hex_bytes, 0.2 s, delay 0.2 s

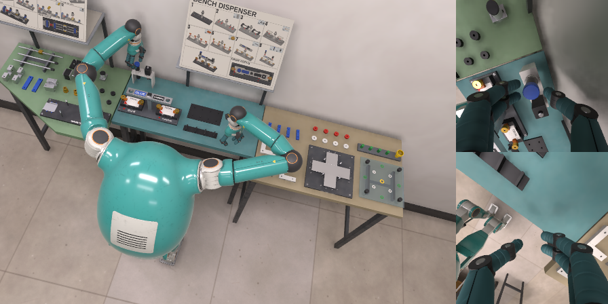R 222 1561 913, 0 100 -1, 89 0 46, 29, tips 0 -23 146, 12 22 147, -12 22 147. L -258 1512 1307, -1 100 1, 56 0 83, 36, tips 0 27 146, 12 -26 146, -12 -26 147. Base. Camera 2462, 12 87 48, 99 -13 0

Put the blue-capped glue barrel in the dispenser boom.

800800800800800800C62800800800800800800800800800801800808800800800D228007E38008008247F9800821800800800800
